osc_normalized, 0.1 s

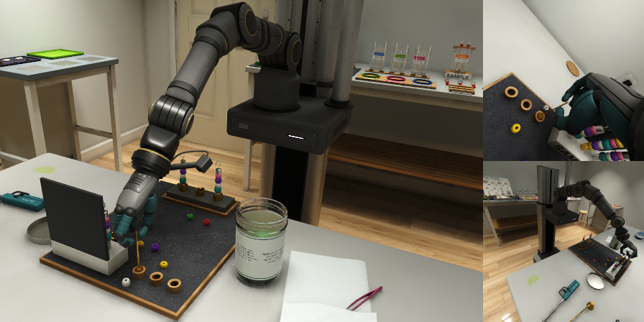R 719 42 819, 12 0 -99, 99 3 12, 6, tips 14 26 91, 15 53 91, 5 37 62. Base. Camera 1120 427 1201, -82 -41 -40, -46 89 4

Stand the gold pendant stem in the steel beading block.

[-0.002, 0.000, -0.004, 0.000, 0.000, 0.000, 0.86, 0.000, 0.000, 0.000, 0.000, 0.000, 0.000, 0.000, 0.000, 0.000, 0.000, 0.000, 0.000]
